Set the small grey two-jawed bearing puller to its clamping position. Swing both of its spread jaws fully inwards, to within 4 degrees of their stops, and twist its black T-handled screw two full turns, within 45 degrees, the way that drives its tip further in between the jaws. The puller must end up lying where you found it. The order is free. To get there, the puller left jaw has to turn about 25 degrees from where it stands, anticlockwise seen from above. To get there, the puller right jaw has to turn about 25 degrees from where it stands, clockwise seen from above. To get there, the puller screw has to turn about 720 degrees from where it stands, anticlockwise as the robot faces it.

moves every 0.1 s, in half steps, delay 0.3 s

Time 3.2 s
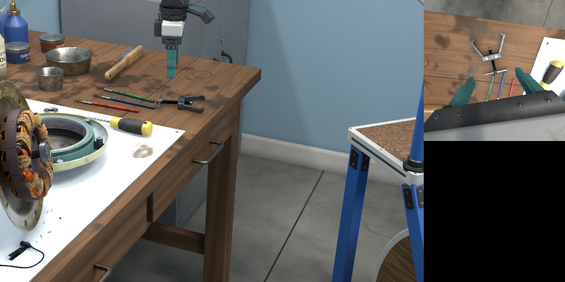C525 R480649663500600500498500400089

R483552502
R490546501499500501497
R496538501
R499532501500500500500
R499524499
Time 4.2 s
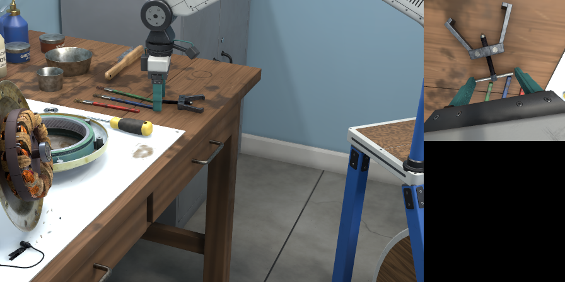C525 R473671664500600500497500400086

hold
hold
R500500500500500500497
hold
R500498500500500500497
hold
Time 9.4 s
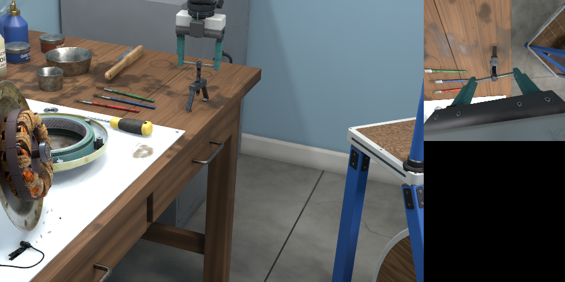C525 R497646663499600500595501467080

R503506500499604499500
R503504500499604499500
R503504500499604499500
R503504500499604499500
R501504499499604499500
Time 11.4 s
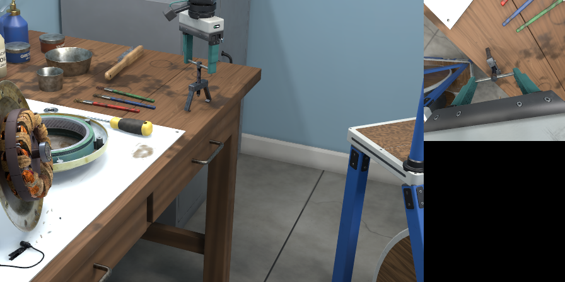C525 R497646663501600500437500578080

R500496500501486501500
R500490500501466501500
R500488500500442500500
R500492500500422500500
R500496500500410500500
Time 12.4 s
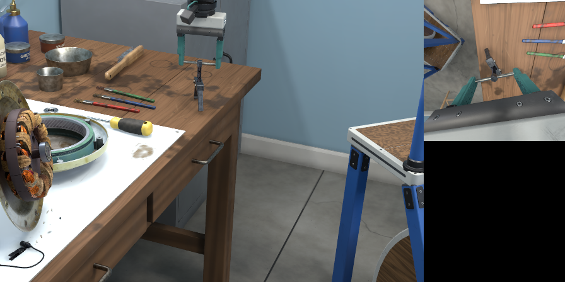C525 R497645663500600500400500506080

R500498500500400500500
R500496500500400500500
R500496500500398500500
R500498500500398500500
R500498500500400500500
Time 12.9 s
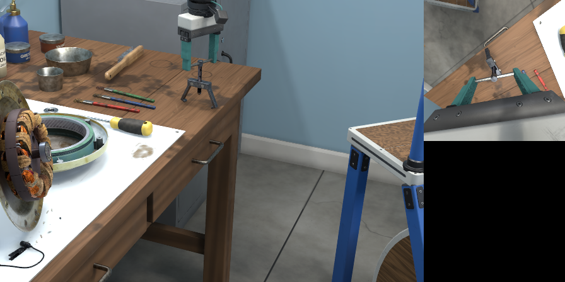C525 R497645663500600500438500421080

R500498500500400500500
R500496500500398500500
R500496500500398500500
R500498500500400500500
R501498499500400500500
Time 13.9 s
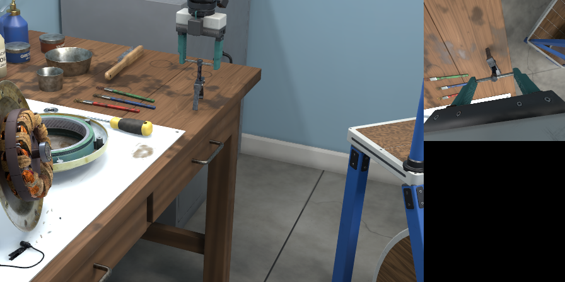C525 R497645663500600500596500472080

R500496500501400501500
R500496500500406500500
R500498500500416500500
R500506500500434500500
R501512499500458500500
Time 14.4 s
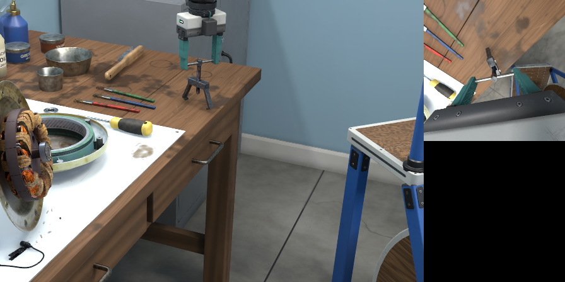C525 R497645663500600500578500563080

R500510500500494500500
R501506499500528500500
R501506499500556500500
R503506500500578500500
R501506501499596499500
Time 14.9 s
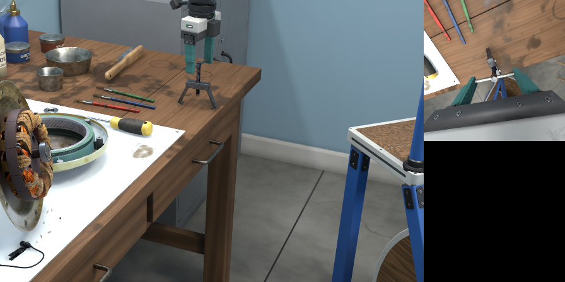C525 R497646663500600500550500587080

R503504500499606499500
R503504500500608500500
R501504499500610500500
R501506499499610499500
R501504499499610499500
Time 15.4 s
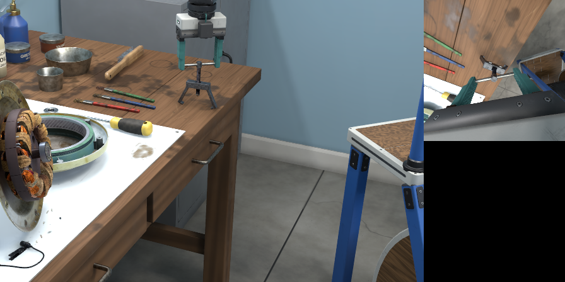C525 R497646663499600500598501522080

R503504500500610500500
R503504500500608500500
R503504500500608500500
R501504499500610500500
R501504499499608499500
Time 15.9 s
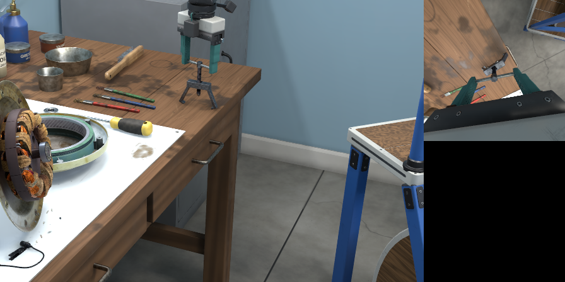C525 R497646663499600500569501427080

R501504499497608500500
R501504499499610501500
R501504499500610500500
R501504499499608499500
R501504499497608500500
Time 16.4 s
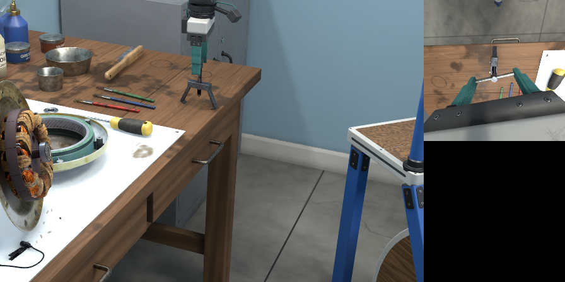C525 R497646664499600501473500404080

R501504499499608501500
R500502497499608501500
R499502499499610501500
R500502500499610501500
R500502500499608501500
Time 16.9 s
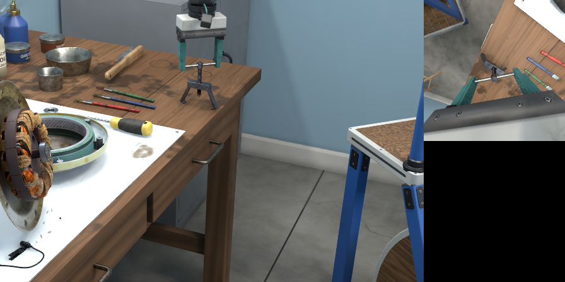C525 R497646663500600501404500473080

R500502500500606500500
R500502500500598500500
R500502500500586500500
R500502500500564500500
R500502500500542500500
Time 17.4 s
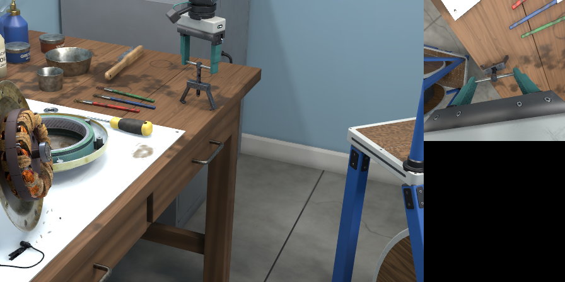C525 R497646663500600500427500569080

R500502500500522500500
hold
hold
R500494503500484500500
R500490503500464500500
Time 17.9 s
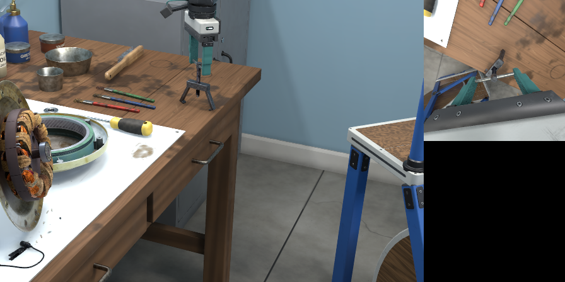C525 R497646663500600500465500594080

R500488500500442500500
R499492499500422500500
R500496500501406501500
R500498500501398501500
R500496500500394500500
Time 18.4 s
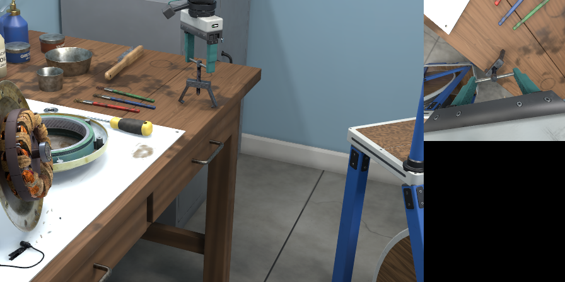C525 R497645663500600500436500577080

R500496500499394499500
R500498500500394500500
R500498500500394500500
R501496499500394500500
R500496500500394500500
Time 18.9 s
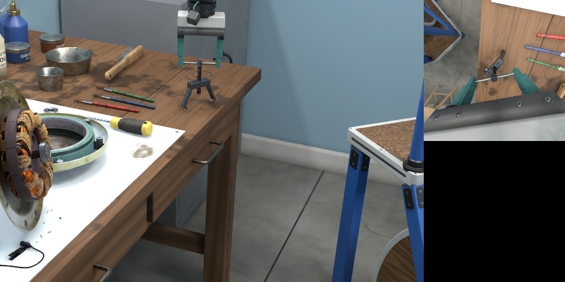C525 R497645663500600500401500488080

R500498500500394500500
R500498500500394500500
R500498500500394500500
R500496500500394500500
R500498500500394500500
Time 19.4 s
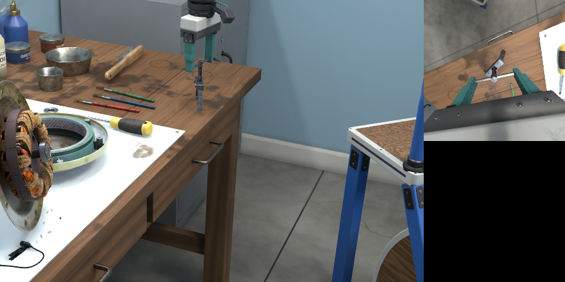C525 R497645663500600500459500409080

R500498500500394500500
R500498500500394500500
R501496499500394500500
R503496500500394500500
R500498500501394501500
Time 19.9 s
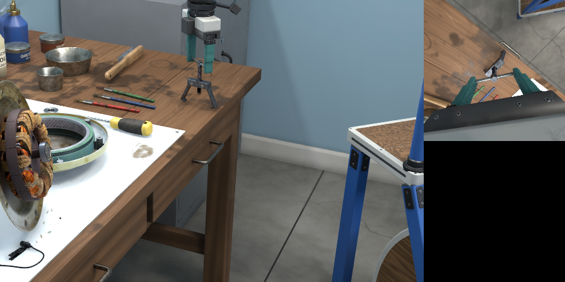C525 R497645663500600500556500417080

R500498500501394501500
R500496500500394500500
R500496500501394499500
R500498500500396500500
R501498499500402500500
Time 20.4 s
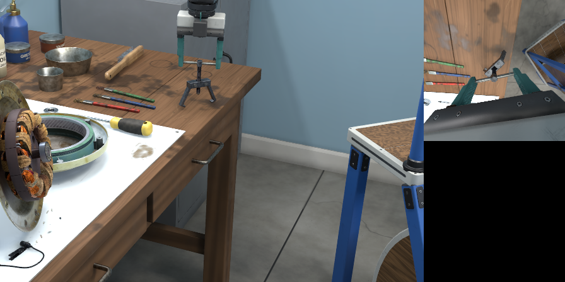C525 R497645663500600500600500505080

R501500501500414500500
R500504500500436500500
R500512500500460500500
R500508500500494500500
R501504499500526500500
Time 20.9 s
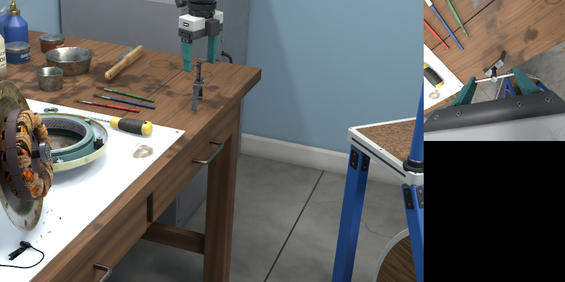C525 R497645663500600500563500578080

R501504499500556500500
R503504500500578500500
R503504500500588500500
R501504501500592500500
R501504501499594499500
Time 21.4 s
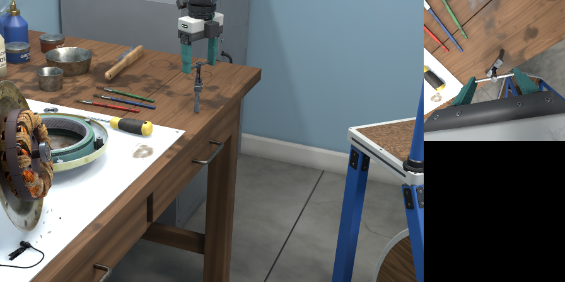C525 R497647663500600500566500575080

R501504501499594499500
R503504500500594497500
R503504500501594499500
R503504500501594499500
R503504500499594499500
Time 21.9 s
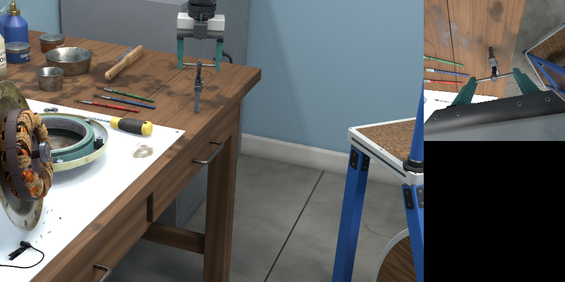C525 R497647663499600500600501490080

R503504500499592499500
R503504500499592499500
R501504499499592499500
R501502499499586499500
R501502499500566500500
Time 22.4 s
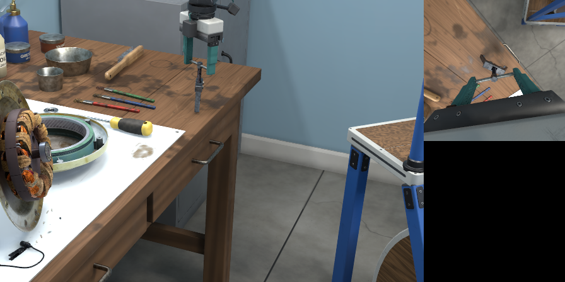C525 R497647663499600500556501417080

R499502499500544500500
R483502500500524500500
R462502500
R442508500
R426518501
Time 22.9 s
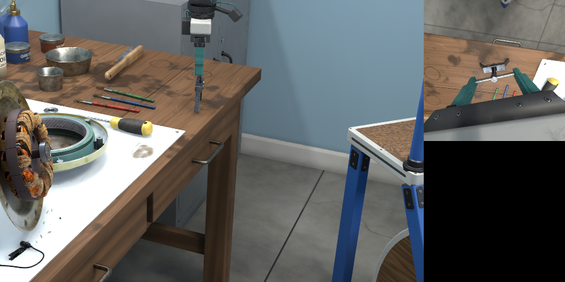C525 R496647663500600500498500400080

R425536502
R431554502
R449568501
R467574501
R487566501
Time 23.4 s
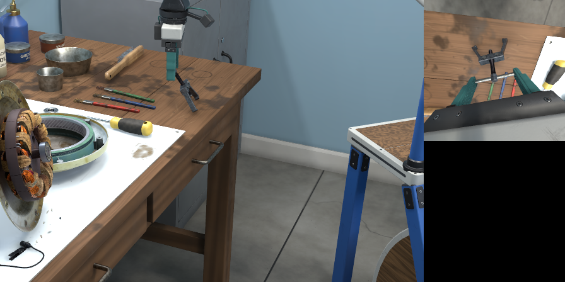C525 R479652664500600500497500400080

R500554500
R503534500
R503520500
R503508500
hold
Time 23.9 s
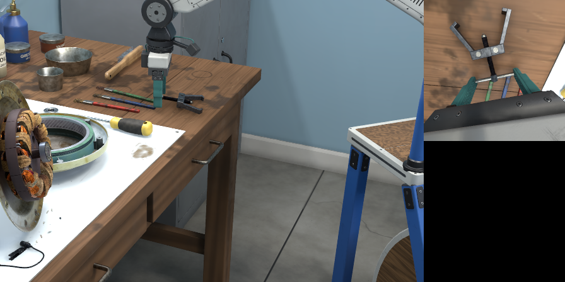C525 R473670664500600500497500400080

hold
hold
R501500499500498500507
hold
hold
hold
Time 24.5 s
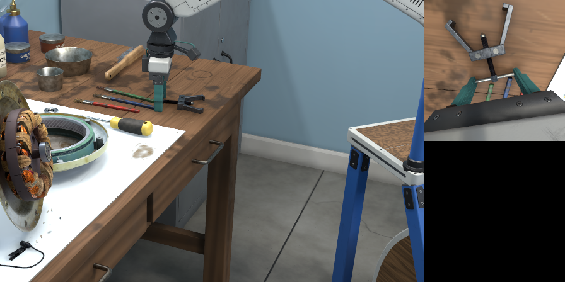C525 R473672664500600500497500400080

hold
hold
R504496502500500500523
R513490502
R530488499
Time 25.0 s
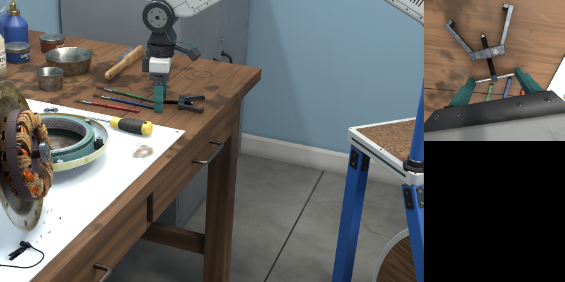C525 R473672664500600500497500400087

R554494496
R569498498
R575500498
R565500499
R548500498
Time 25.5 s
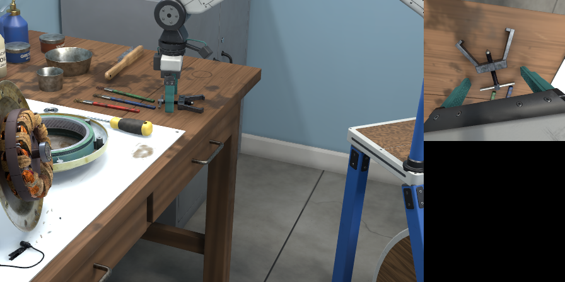C525 R482670664499600500497500400110

R527502499
R510500499
hold
R500500500499500499460
R500500500499500499460
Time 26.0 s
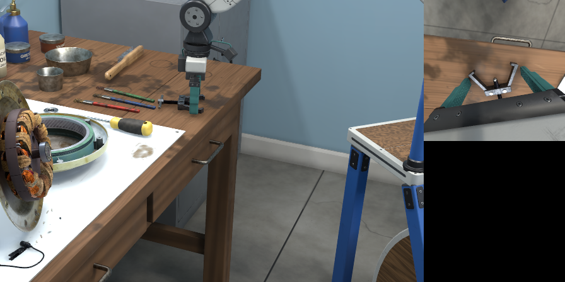C525 R495670663499600500498500400110

R500500500500500500460
hold
R500500500500500500460
R500500500500500500470
hold
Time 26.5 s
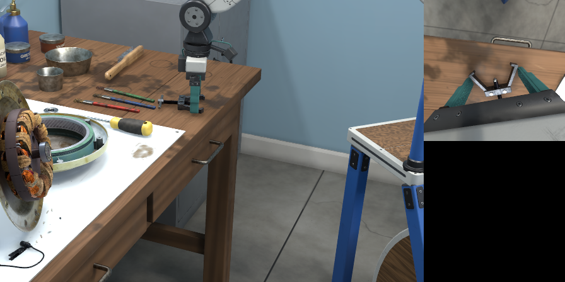C525 R495670663500600500498500400084

hold
hold
hold
hold
hold
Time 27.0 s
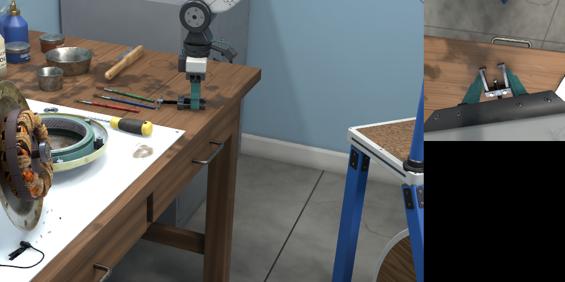C525 R495670663500600500498500400051

R500498500500500500514
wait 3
R500492500500500500525
R500478500
R500458500
R500438500
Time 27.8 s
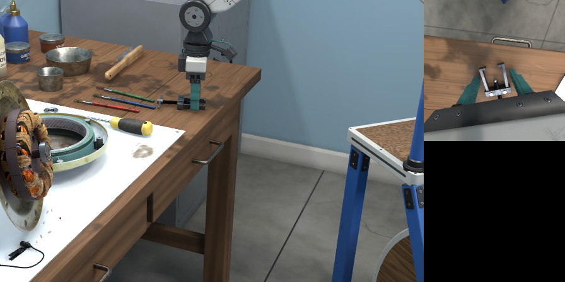C525 R495670663500600500498500400079

R500424500
R503424500
R501438499
R500464500
R500486500
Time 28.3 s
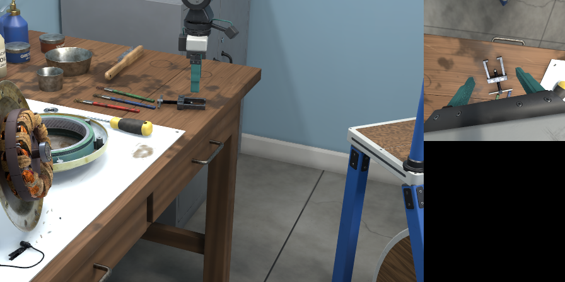C525 R495655663500600500498500400090

hold
R500498500
hold
hold
hold
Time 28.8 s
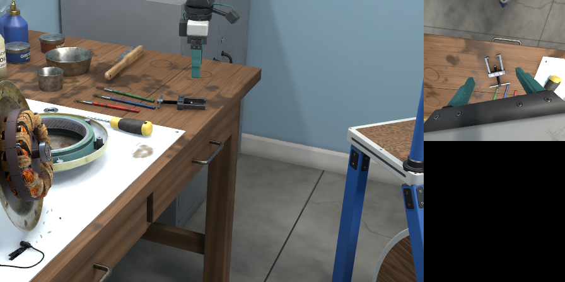C525 R495648663500600500498500400090

hold
hold
hold
hold
hold
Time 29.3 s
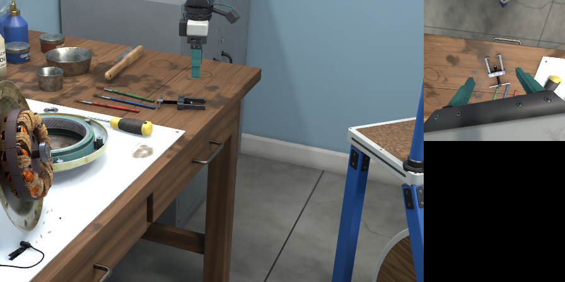C525 R495648663500600500498500400090

hold
hold
hold
hold
hold
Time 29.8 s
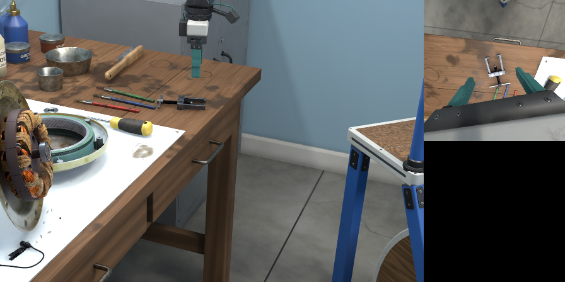C525 R495648663500600500498500400090

done
